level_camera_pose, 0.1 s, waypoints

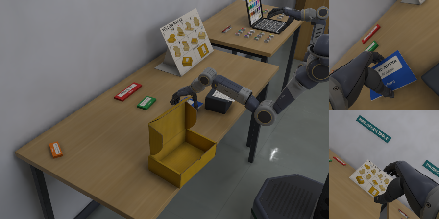R 595 713 1861, -68 71 17, -69 -70 18, 83, tips 15 -2 124, 21 96 126, 4 96 125, -12 97 122, -27 93 108. L 115 998 1491, 0 100 0, 81 0 -59, 96, tips 11 12 122, 23 -103 123, 4 -104 123, -13 -111 120, -30 -108 100. Base. Camera 1040, 0 57 82, 100 -1 0
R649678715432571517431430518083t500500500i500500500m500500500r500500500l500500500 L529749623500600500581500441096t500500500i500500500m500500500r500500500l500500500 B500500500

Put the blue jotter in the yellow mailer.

R649678715432571517431430517083l499504498 L527748616500600500581500441086t499491502i499508501m500508500r500499500l500499499
